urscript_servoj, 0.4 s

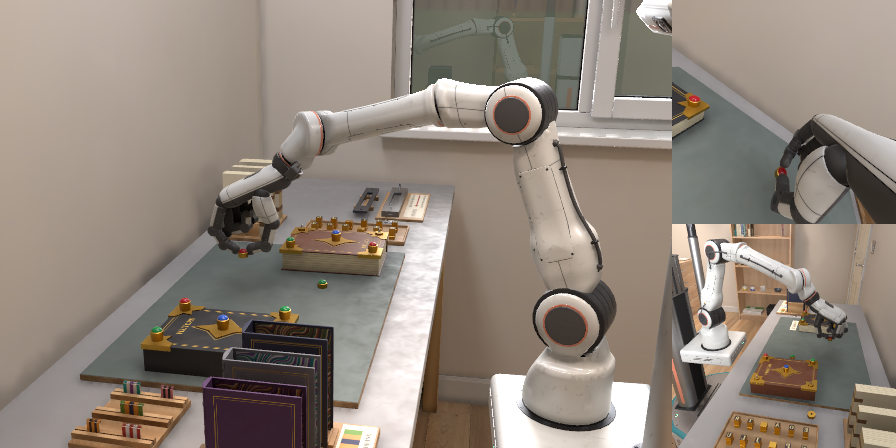R joints 23 13 93 12 43 -45, 692 -187 894, 6 1 -100, 100 -5 6, 4, tips 23 47 155, 27 80 158, 9 64 90, -14 61 81, -31 59 73. Torso joints 301. Base. Camera 297 1259 1423, 13 -95 -30, -99 -14 1
servoj([0.4021, 0.2317, 1.6266, 0.2028, 0.7591, -0.7897])
rq_move(247)
set_thumb([0.023, 0.047, 0.155])
set_index([0.027, 0.080, 0.158])
set_middle([0.009, 0.064, 0.090])
set_ring([-0.014, 0.061, 0.081])
set_little([-0.031, 0.059, 0.073])
set_torso([0.301])
set_base([0.000, 0.000, 0.0000])

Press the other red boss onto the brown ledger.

servoj([0.5169, 0.2296, 1.5929, -0.0323, 0.7299, -0.4163])
rq_move(255)
set_thumb([0.026, 0.063, 0.147])
set_index([0.029, 0.065, 0.149])
set_ring([-0.014, 0.061, 0.080])
set_little([-0.031, 0.059, 0.074])
set_base([0.000, 0.000, 0.0002])
